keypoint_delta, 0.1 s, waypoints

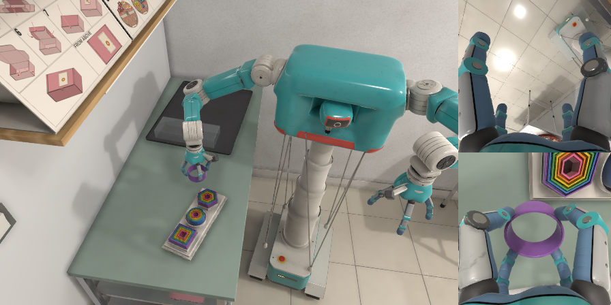R -122 956 881, 0 100 0, -94 1 -34, 68, tips 0 -41 123, 40 0 123, 0 40 123, -41 0 123. L 464 707 519, 0 100 0, -95 0 32, 126, tips 0 73 123, 73 0 123, 0 -73 123, -73 0 123. Base. Camera 1929, 1 69 72, 100 -1 0

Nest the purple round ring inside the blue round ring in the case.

R504500425487500493514500502t500511498i482500496m500483496r518500496 L500499500500501501500501501r500500500 B501500500
